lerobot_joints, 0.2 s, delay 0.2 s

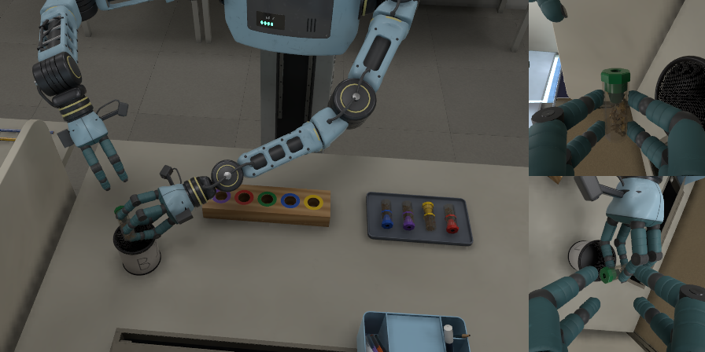R joints 79 69 -76 95 103 -61 -18, 563 -278 232, 37 46 -80, 65 49 58, 36, tips 19 -26 131, 19 26 131, -19 26 131, -19 -26 131. L joints 61 -8 -82 46 8 -2 58, 621 -235 156, 57 -79 -22, -20 13 -97, 17, tips 19 15 130, 19 -18 132, -19 -17 132, -19 16 131. Torso joints 670. Base. Camera 1200 158 1052, -64 -13 -75, -20 98 0
{"right_j1.pos": 79.2, "right_j2.pos": 69.2, "right_j3.pos": -76.2, "right_j4.pos": 95.2, "right_j5.pos": 103.4, "right_j6.pos": -61.5, "right_j7.pos": -18.2, "right_grip.pos": 32, "right_thumb_x.pos": 18.6, "right_thumb_y.pos": -26.1, "right_thumb_z.pos": 131.2, "right_index_x.pos": 18.6, "right_index_y.pos": 25.7, "right_index_z.pos": 130.9, "right_middle_x.pos": -18.6, "right_middle_y.pos": 25.7, "right_middle_z.pos": 130.9, "right_ring_x.pos": -18.6, "right_ring_y.pos": -25.8, "right_ring_z.pos": 131.1, "left_j1.pos": 60.5, "left_j2.pos": -8.2, "left_j3.pos": -82.0, "left_j4.pos": 46.5, "left_j5.pos": 8.0, "left_j6.pos": -2.0, "left_j7.pos": 57.7, "left_grip.pos": 15, "left_thumb_x.pos": 18.6, "left_thumb_y.pos": 15.5, "left_thumb_z.pos": 130.0, "left_index_x.pos": 18.6, "left_index_y.pos": -17.5, "left_index_z.pos": 131.6, "left_middle_x.pos": -18.6, "left_middle_y.pos": -17.1, "left_middle_z.pos": 131.5, "left_ring_x.pos": -18.6, "left_ring_y.pos": 16.0, "left_ring_z.pos": 131.0, "t1.pos": 669.7, "forward.pos": 0.0, "left.pos": 0.0, "turn_left.pos": 0.0}

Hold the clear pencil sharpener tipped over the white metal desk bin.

{"right_j1.pos": 77.1, "right_j2.pos": 68.5, "right_j3.pos": -75.1, "right_j4.pos": 89.1, "right_j5.pos": 107.7, "right_j6.pos": -59.1, "right_j7.pos": -20.4, "right_grip.pos": 32, "right_thumb_x.pos": 18.6, "right_thumb_y.pos": -26.5, "right_thumb_z.pos": 131.3, "right_index_x.pos": 18.6, "right_index_y.pos": 26.1, "right_index_z.pos": 131.0, "right_middle_x.pos": -18.6, "right_middle_y.pos": 26.1, "right_middle_z.pos": 131.0, "right_ring_x.pos": -18.6, "right_ring_y.pos": -26.2, "right_ring_z.pos": 131.1, "left_j1.pos": 61.6, "left_j2.pos": -8.3, "left_j3.pos": -84.3, "left_j4.pos": 46.0, "left_j5.pos": -20.6, "left_j6.pos": -1.9, "left_j7.pos": 29.3, "left_grip.pos": 2, "left_thumb_x.pos": 18.6, "left_thumb_y.pos": -19.9, "left_thumb_z.pos": 107.0, "left_index_x.pos": 18.6, "left_index_y.pos": 33.2, "left_index_z.pos": 88.6, "left_middle_x.pos": -18.6, "left_middle_y.pos": 32.5, "left_middle_z.pos": 88.6, "left_ring_x.pos": -18.6, "left_ring_y.pos": -32.2, "left_ring_z.pos": 90.2, "t1.pos": 669.7, "forward.pos": -0.2, "left.pos": 0.1, "turn_left.pos": 0.0}
